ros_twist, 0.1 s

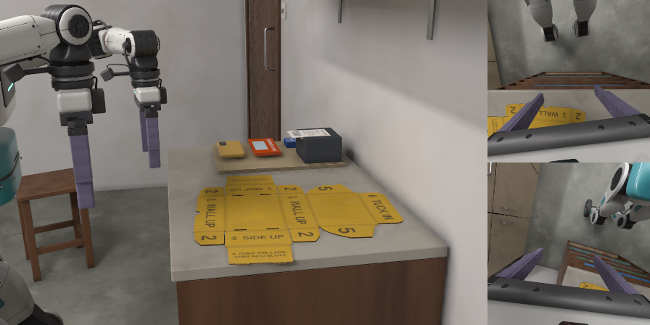R 289 -394 1031, 0 0 -100, 0 100 0, 128. L 440 -26 964, 0 0 -100, 0 100 0, 128. Base. Camera 307 -1281 1337, 26 91 -31, 96 -28 -2

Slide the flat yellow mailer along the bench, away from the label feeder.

right_twist: {linear: {x: 0.000, y: 0.000, z: 0.000}, angular: {x: 0.00, y: 0.00, z: 0.00}}
right_gripper: {position: 0.128}
left_twist: {linear: {x: 0.000, y: 0.000, z: 0.000}, angular: {x: 0.00, y: 0.00, z: 0.00}}
left_gripper: {position: 0.128}
cmd_vel: {linear: {x: 0.062, y: -0.005}, angular: {z: -0.31}}
